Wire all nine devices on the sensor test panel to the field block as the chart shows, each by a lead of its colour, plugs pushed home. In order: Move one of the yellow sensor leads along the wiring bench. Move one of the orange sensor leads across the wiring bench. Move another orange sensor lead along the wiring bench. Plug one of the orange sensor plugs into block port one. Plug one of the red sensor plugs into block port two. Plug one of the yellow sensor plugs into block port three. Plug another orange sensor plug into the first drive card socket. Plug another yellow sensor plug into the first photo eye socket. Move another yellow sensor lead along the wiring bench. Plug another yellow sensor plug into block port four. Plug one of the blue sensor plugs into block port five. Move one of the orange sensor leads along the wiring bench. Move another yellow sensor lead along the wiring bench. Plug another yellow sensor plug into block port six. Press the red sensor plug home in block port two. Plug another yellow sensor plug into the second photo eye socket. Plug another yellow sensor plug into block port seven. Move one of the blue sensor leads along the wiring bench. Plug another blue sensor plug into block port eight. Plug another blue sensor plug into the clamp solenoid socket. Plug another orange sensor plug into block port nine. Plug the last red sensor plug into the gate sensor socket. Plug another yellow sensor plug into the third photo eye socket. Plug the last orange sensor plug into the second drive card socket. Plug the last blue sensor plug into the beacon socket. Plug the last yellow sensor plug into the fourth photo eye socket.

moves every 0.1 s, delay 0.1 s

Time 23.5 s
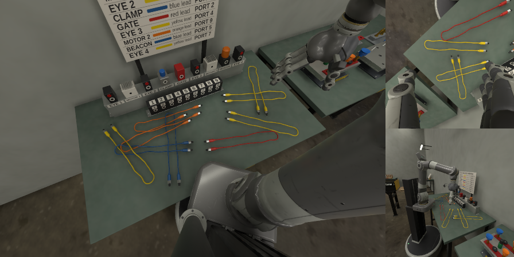C564 R598603349500600500404500529152t500408676i530590678m500590678r470590678e552521263 E517564

hold
Ri500503499r500503499
Ri500513494r500513494
Ri500520490r500520490
Ri500528483r500528483
Ri500522485r500522485
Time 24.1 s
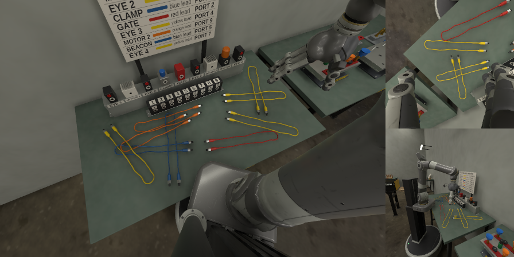C564 R598603349500600500404500529152t500408676i530611668m500590678r470611668e552521263 E517564

Ri500512491r500512491
Ri500506495r500506495
hold
Rt500501500m500499500
Rt500509500m500491500
R500499500t500512500m500488500
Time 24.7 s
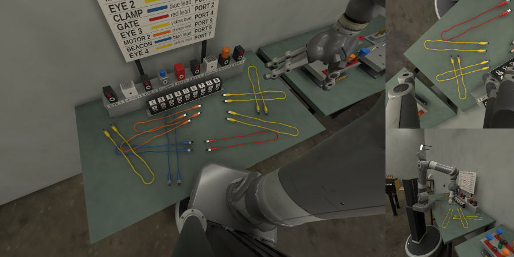C564 R598603349500600500404500529152t500408676i530623658m500589678r470623658e552521263 E517564

Rt500511499m500489499
Rt500509499m500490499
Rt500507500m500489500
Rt500507500m500488500
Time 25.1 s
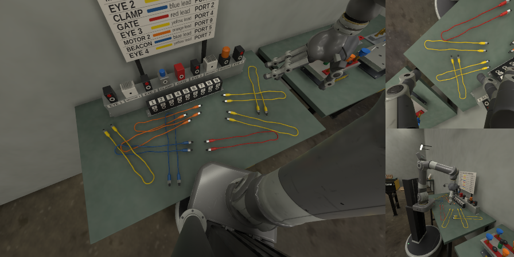C564 R598603349500600500404500529131t500421676i530623658m500575678r470623658e552521263 E517564

Rt500507500m500488500
Rt500507500m500488500
Rt500508500m500488500
Rt500508499m500488500
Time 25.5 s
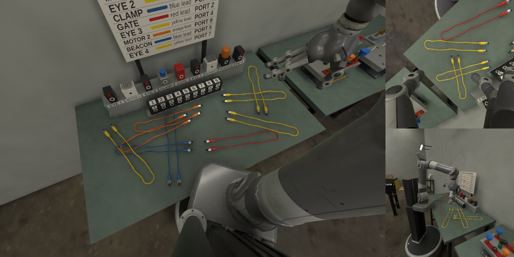C564 R598603349500600500404500529106t500430676i530623658m500559678r470623658e552521263 E517564

Rt500509500m500488498
Rt500509500m500488492
Rt500510500m500488487
Rt500510500m500488485
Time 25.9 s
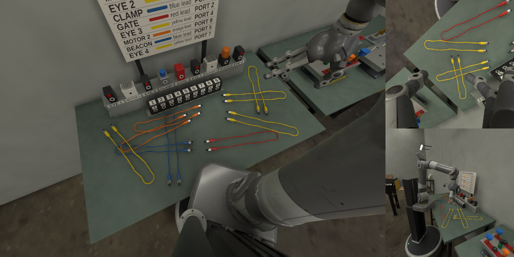C564 R598603349500600500404500529080t500439676i530623658m500543673r470623658e552521263 E517564

Rt500510500m500489490
Rt500509498m500490495
Rt500511490m500491498
Rt500512486
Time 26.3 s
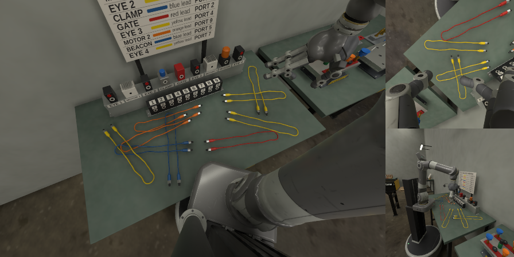C564 R598603349500600500404500529055t500450675i530623658m500529661r470623658e552521263 E517564

Rt500512484m500495499
Rt500511489m500497500
Rt500508495
Rt500506499
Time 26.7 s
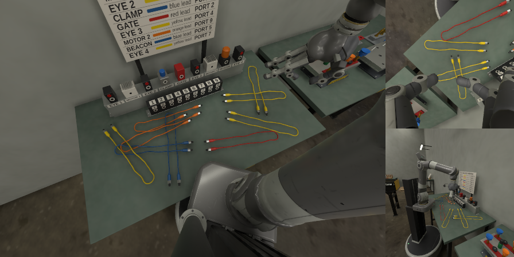C564 R598603349500600500404500529035t500465659i530623658m500523660r470623658e552521263 E517564

Rt500505501
Rt500506501
Rt500504500i500501499m500498499r500501499
Rt500505498i500498501m500493497r500498501
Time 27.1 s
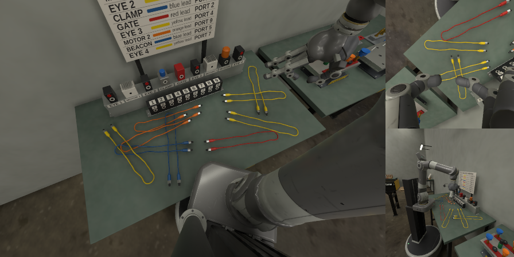C564 R598603349500600500404500529027t500472658i530623658m500523660r470623658e552521263 E517564

Rt500501499i500501499m500498499r500501499
Rt500503499i500500499m500495499r500500499
Rt500500501i500503497m500504502r500503497
R500498500i500505496r500505496
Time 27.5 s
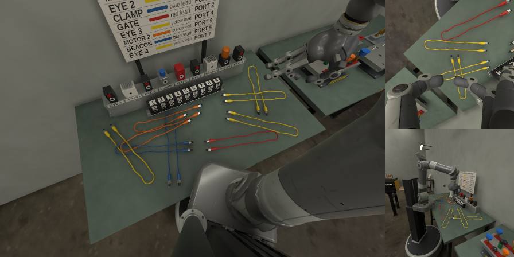C564 R598603349500600500404500529019t500475657i530619662m500518659r470619662e552521263 E517564

R500492500i500508493r500508493e500493500
R500485500i500505496r500505496e500484500
R500480500i500504497r500504497e500479500
R500476500i500501499r500501499e500479500
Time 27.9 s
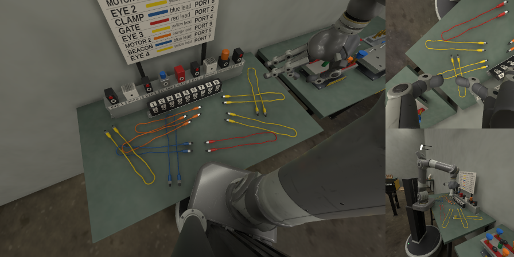C564 R598602349500600500404500529024t500475658i530624658m500522660r470624658e552521263 E517564

R500475500e500480500
R500478500e500480500
R500479500e500480500
R500480500e500480500
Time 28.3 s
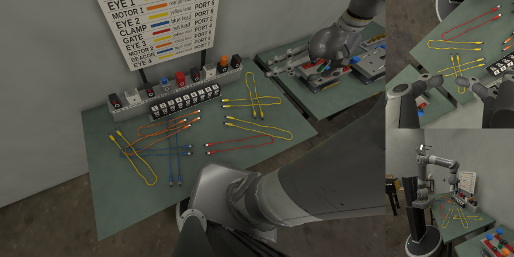C564 R598601349500600500404500529024t500475658i530624658m500522660r470624658e552522263 E517564

R500481500e500480500
R500481500e500480500
R500480500e500480500
R500480500e500480500
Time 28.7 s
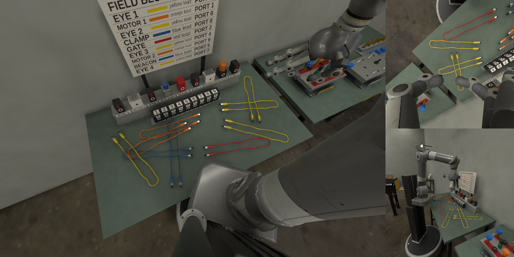C564 R598601349500600500404500529024t500475658i530623658m500522660r470623658e552521263 E517564

R500482500e500480500
R500487500e501480501
R500494500e500488500
hold
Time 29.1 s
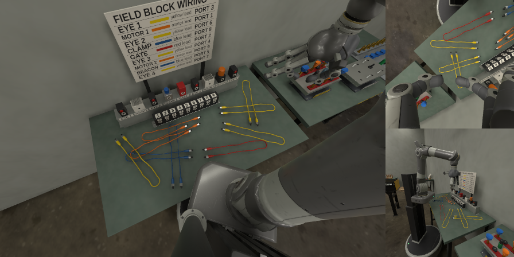C564 R598603349500600500404500529024t500475658i530623658m500522660r470623658e552522263 E517564

hold
hold
hold
hold
B498500505
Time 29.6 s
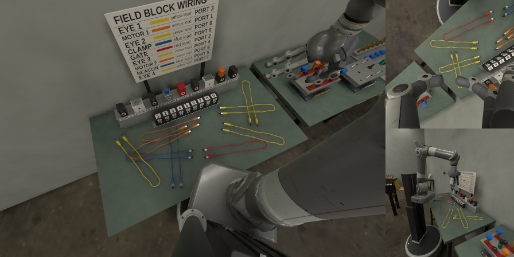C564 R598603349500600500404500529024t500475658i530623658m500522660r470623658e552521263 E517564

B494500515
B489500527
B485499539
R499499499 B481499549
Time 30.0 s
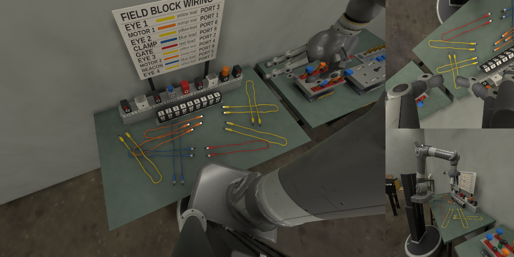C564 R598603349500600500404500529024t500475658i530623658m500522660r470623658e551521262 E517564

B477499557
R499499500 B474499564
B472498570
B470498574
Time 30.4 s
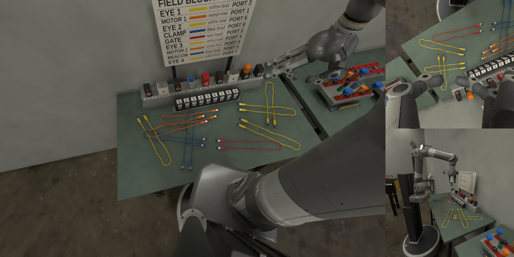C564 R598603350500600500404500529024t500475658i530623658m500522660r470623658e552521263 E517564

B470498574
B470498573
B471498571
B473498567
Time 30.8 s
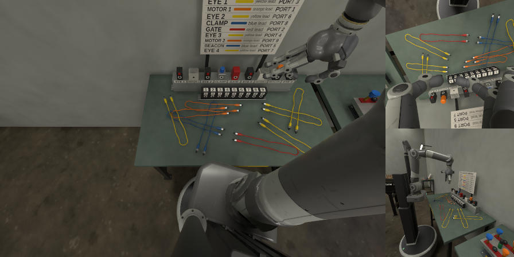C564 R598603350500600500404500529024t500475658i530623658m500522660r470623658e551521262 E517564

B476498560
B480499551
B483499540
R502501500 B487499531
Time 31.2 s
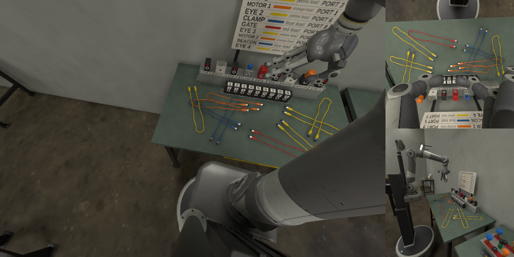C564 R598603350500600500404500529024t500475658i530623658m500522660r470623658e551521263 E517564

B492499520
R501500500
hold
R501500500
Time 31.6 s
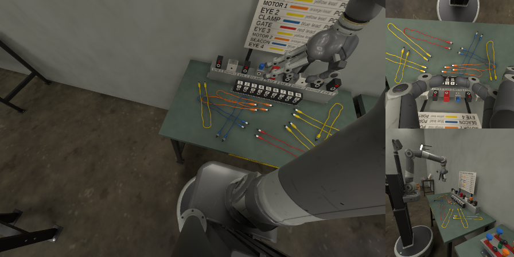C564 R598603349500600500404500529024t500475658i530623658m500522660r470623658e552521263 E517564

hold
hold
hold
B500500500 E498498
E481487
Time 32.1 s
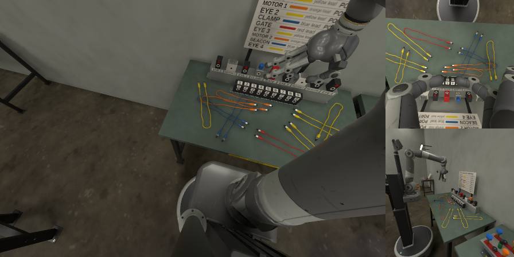C564 R598603349500600500404500529024t500475658i530623658m500522660r470623658e552521263 E517564

E452468
E425450
E414442
E426450
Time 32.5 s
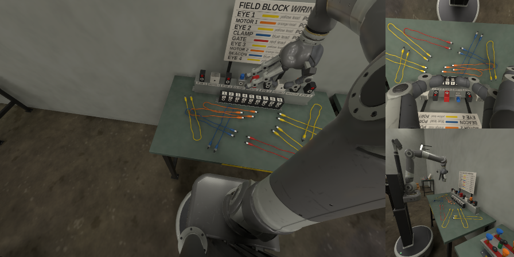C555 R571605366500600500400500508024t500475658i530623658m500522660r470623658e544523272 E504555

E454469
hold
hold
hold
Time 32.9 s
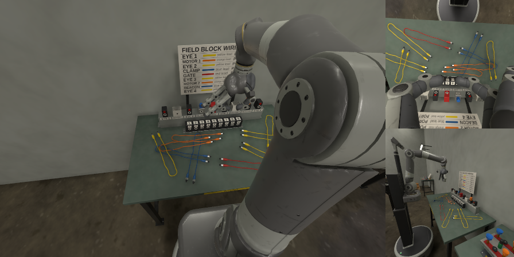C547 R543608376500600500401500488024t500475658i530623658m500522660r470623658e536526278 E493547

hold
hold
hold
R494507498500499500500
R486516495500498501500
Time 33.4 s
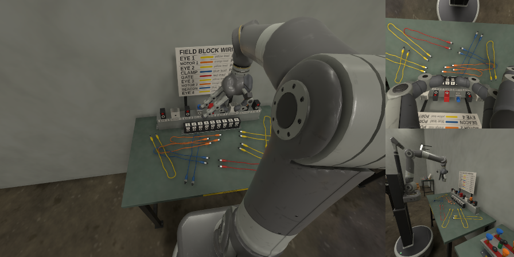C547 R541609376500600500401500487024t500475658i530623658m500522660r470623658e535526278 E492547

R476527492501497501500
R468536489501496502500
R463542488500496502500
R461544488500496502500
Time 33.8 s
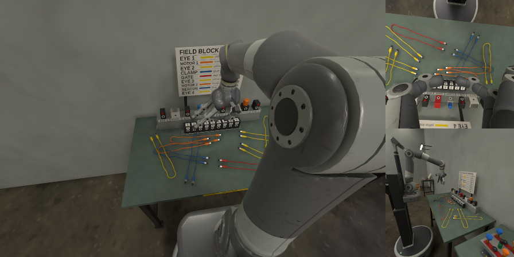C547 R530622372498600500402498482024t500475658i530623658m500522660r470623658e534526277 E492547

R460545487501495503500
R460545486501495503500
R460545486501495503500
R460545487501495503500
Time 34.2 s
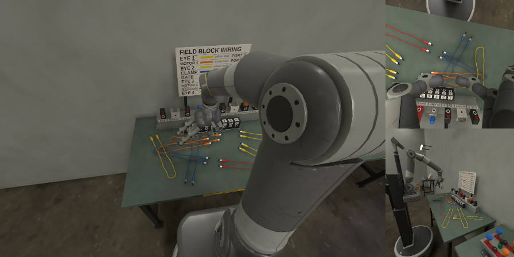C547 R510645366495600500403495475024t500475658i530623658m500522660r470623658e533527283 E492547

R460545487501495503500
R460545487501495504500
R460545487501495504500
R460545487501495503500
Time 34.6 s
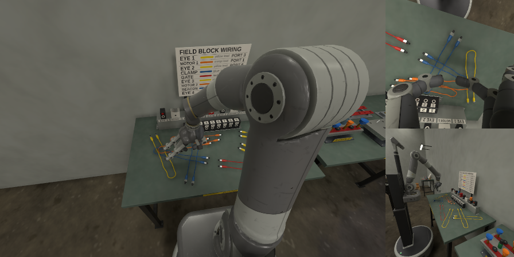C547 R492665360491600500406491468024t500475658i530623658m500522660r470623658e531530295 E492547

R461543487501495503500
R465539488501495503500
R474530491
R483519495500498502500
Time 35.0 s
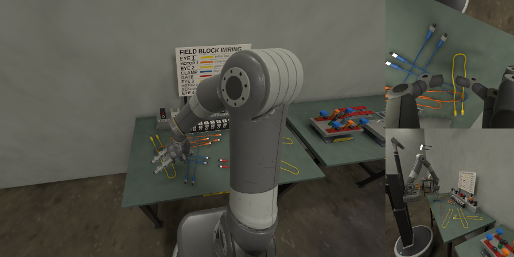C547 R477682355488599500408489462024t500475658i530623658m500522660r470623658e525536309 E492547

R492509498
R498502499
hold
hold
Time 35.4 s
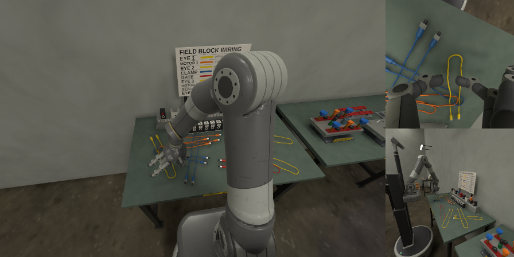C547 R475684355487599499409488461024t500475658i530623658m500522660r470623658e524537311 E492547

R499506500501499500500
R498514500
R497523500500498500500
R496529501500497500500
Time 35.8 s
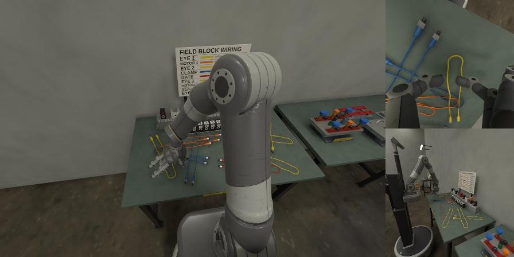C547 R474690355487599500410488459024t500475658i530623658m500522660r470623658e522540316 E492547

R497529501500497500500
R498525500
R499517499501499501500
R500509499
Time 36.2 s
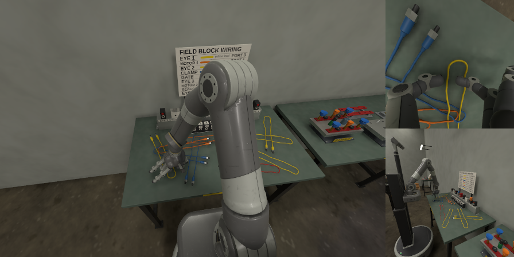C547 R473701355487599499411488456024t500475658i530623658m500522660r470623658e518546324 E492547

R500503500
hold
hold
hold
hold
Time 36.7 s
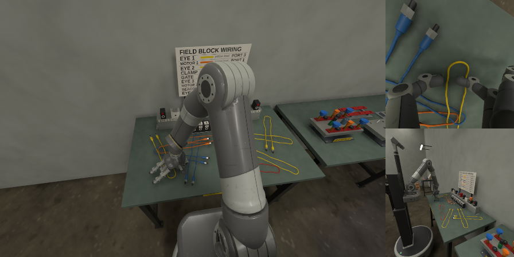C547 R472702355486599500411488456024t500475658i530623658m500522660r470623658e517547325 E492547

hold
R500502500
R500503500
R500503500
R500503500
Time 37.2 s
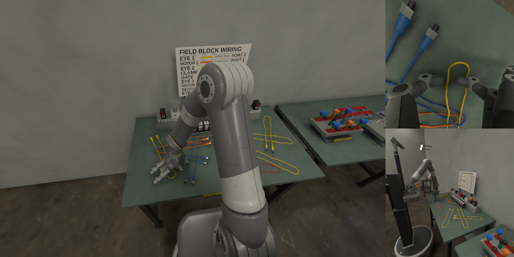C547 R472703355486599500411488456024t500475658i530623658m500522660r470623658e517547325 E492547

R501503500
R500503500
R500504500
R500505499
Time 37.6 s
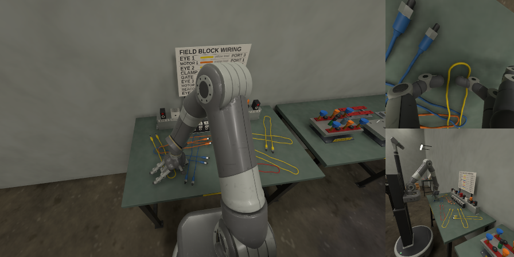C547 R473704355487599500411488456023t500476656i530623658m500522660r470623658e516548326 E492547

R500500500500500500500t500499502
hold
Rt500499502
Rt500499502
hold
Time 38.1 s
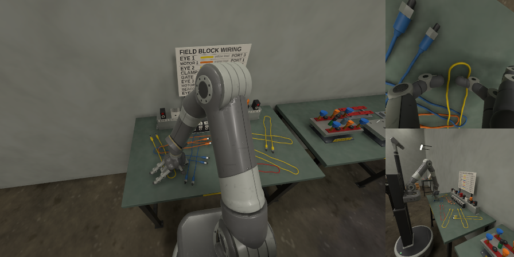C547 R473704355487599500411488456023t500476658i530623658m500522660r470623658e516547325 E492547

hold
R499502499t500500502m500498500
Rt500504501m500495500
Rt500504500
Rt500504500m500495500
Rt500503500m500495500
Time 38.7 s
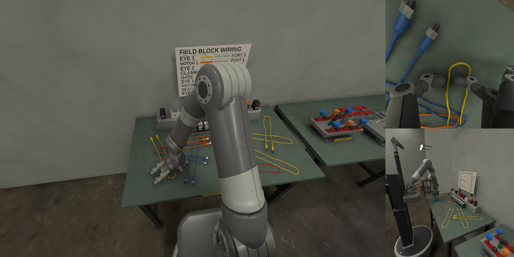C547 R473704355487599500411488456016t500479657i530623658m500518660r470623658e516547325 E492547

R500501499499500501500m500495500
R500498499498500502500t500503501m500495500
R500494500498500503500t500503501m500495500
R500488501497500505500t500504500m500495500
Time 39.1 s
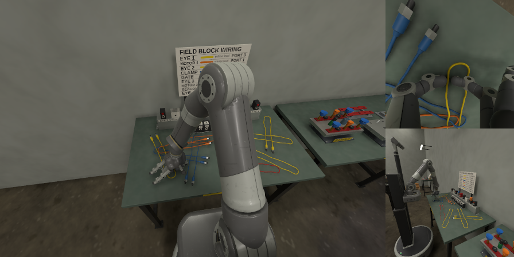C547 R473703355485599498411485456006t500483658i530623658m500512660r470623658e519547326 E492547

R500484500497500507500t500505500m500495500
R501486500497500507500t500505500
R501491500497500505500t500505500
R500496501t500505500
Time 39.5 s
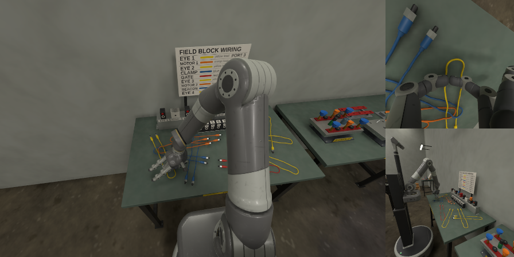C547 R472697355476597494413476457000t500487658i530623658m500508661r470623658e531546326 E492547

Rt500501499i500501499m500496498r500501499
Rt500505496i500498501m500489494r500498501
Rt500510493i500495504m500481488r500495504
R500500500t500513491i500496504m500479485r500496504
